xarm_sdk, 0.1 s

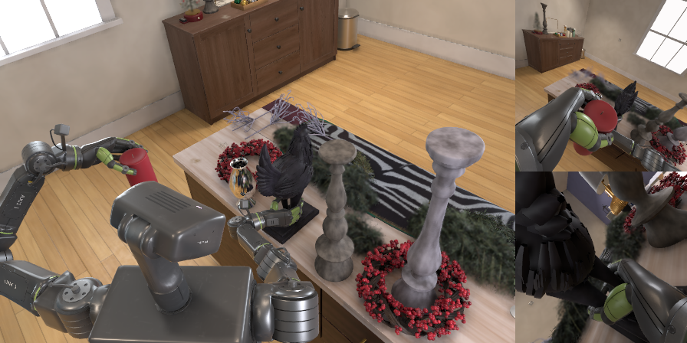R 645 -189 98, 89 -45 -2, -45 -89 -1, 38, tips 16 13 123, 20 79 124, 4 54 123, -12 67 122, -27 83 109. L 400 195 480, -4 -82 -57, -100 5 0, 63, tips 15 -15 125, 20 -92 125, 4 -94 125, -13 -94 121, -28 -88 109. Camera -370 -258 1110, 75 13 -65, 9 -99 -10
right.set_servo_cartesian([645.3, -188.7, 98.4, -157.8, -88.9, -49.0])
right.set_gripper_position(340)
right.move_thumb(16.5, 12.7, 123.5)
right.move_index(19.6, 78.8, 124.4)
right.move_middle(3.9, 53.6, 122.9)
right.move_ring(-12.3, 67.2, 122.0)
right.move_little(-27.0, 82.7, 108.8)
left.set_servo_cartesian([400.4, 194.8, 480.3, 180.0, -55.3, -92.9])
left.set_gripper_position(556)
left.move_thumb(15.1, -15.2, 124.5)
left.move_index(20.5, -91.6, 125.3)
left.move_middle(3.7, -94.3, 125.2)
left.move_ring(-12.5, -94.5, 121.4)
left.move_little(-27.9, -87.8, 109.3)

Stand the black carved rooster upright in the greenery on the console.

right.set_servo_cartesian([643.7, -191.3, 100.9, -155.7, -88.9, -51.4])
right.set_gripper_position(191)
right.move_thumb(17.3, 46.7, 116.4)
right.move_index(20.5, 63.4, 122.4)
right.move_middle(5.0, 40.7, 119.5)
right.move_ring(-12.4, 59.5, 119.5)
right.move_little(-27.1, 77.3, 109.9)
left.set_servo_cartesian([399.5, 194.2, 481.8, 180.2, -55.1, -93.1])
left.set_gripper_position(427)
left.move_thumb(18.6, -51.6, 114.1)
left.move_index(20.3, -71.8, 125.3)
left.move_middle(4.1, -81.4, 124.3)
left.move_ring(-12.0, -90.5, 121.9)
